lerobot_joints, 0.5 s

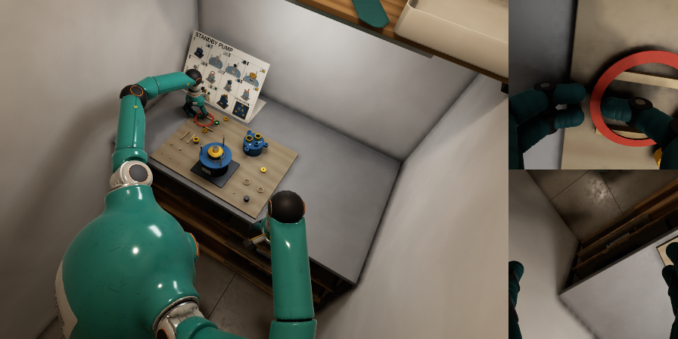R joints -5 140 76 104 -39 104 154, 325 -180 358, 0 0 -100, 0 100 0, 126, tips 0 -75 146, 12 74 147, -12 74 147. L joints 84 98 -80 64 -69 74 -70, 462 642 16, 1 -1 -100, 59 -81 1, 12, tips 0 15 130, 12 -14 130, -12 -15 130. Torso joints 400. Base. Camera 72 -377 1145, 36 45 -82, 87 -49 11
{"right_j1.pos": -5.4, "right_j2.pos": 140.3, "right_j3.pos": 76.5, "right_j4.pos": 104.0, "right_j5.pos": -38.7, "right_j6.pos": 103.8, "right_j7.pos": 154.1, "right_grip.pos": 100, "right_thumb_x.pos": 0.0, "right_thumb_y.pos": -74.9, "right_thumb_z.pos": 145.6, "right_index_x.pos": 11.5, "right_index_y.pos": 73.6, "right_index_z.pos": 146.7, "right_middle_x.pos": -11.5, "right_middle_y.pos": 73.6, "right_middle_z.pos": 146.7, "left_j1.pos": 83.8, "left_j2.pos": 97.7, "left_j3.pos": -80.3, "left_j4.pos": 63.8, "left_j5.pos": -68.8, "left_j6.pos": 73.8, "left_j7.pos": -69.7, "left_grip.pos": 10, "left_thumb_x.pos": 0.0, "left_thumb_y.pos": 14.9, "left_thumb_z.pos": 129.6, "left_index_x.pos": 11.5, "left_index_y.pos": -14.2, "left_index_z.pos": 130.3, "left_middle_x.pos": -11.5, "left_middle_y.pos": -14.8, "left_middle_z.pos": 130.4, "t1.pos": 400.4, "forward.pos": 0.0, "left.pos": 0.0, "turn_left.pos": 0.0}

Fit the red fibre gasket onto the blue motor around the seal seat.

{"right_j1.pos": -5.4, "right_j2.pos": 140.3, "right_j3.pos": 76.5, "right_j4.pos": 104.1, "right_j5.pos": -38.7, "right_j6.pos": 103.8, "right_j7.pos": 154.1, "right_grip.pos": 100, "right_thumb_x.pos": 0.0, "right_thumb_y.pos": -74.9, "right_thumb_z.pos": 145.6, "right_index_x.pos": 11.5, "right_index_y.pos": 73.6, "right_index_z.pos": 146.8, "right_middle_x.pos": -11.5, "right_middle_y.pos": 73.6, "right_middle_z.pos": 146.8, "left_j1.pos": 83.8, "left_j2.pos": 97.7, "left_j3.pos": -80.3, "left_j4.pos": 63.8, "left_j5.pos": -68.8, "left_j6.pos": 73.8, "left_j7.pos": -69.7, "left_grip.pos": 0, "left_thumb_x.pos": 0.0, "left_thumb_y.pos": 9.7, "left_thumb_z.pos": 129.7, "left_index_x.pos": 11.5, "left_index_y.pos": -5.5, "left_index_z.pos": 130.4, "left_middle_x.pos": -11.5, "left_middle_y.pos": -6.0, "left_middle_z.pos": 130.5, "t1.pos": 400.4, "forward.pos": 0.0, "left.pos": 0.0, "turn_left.pos": 0.0}
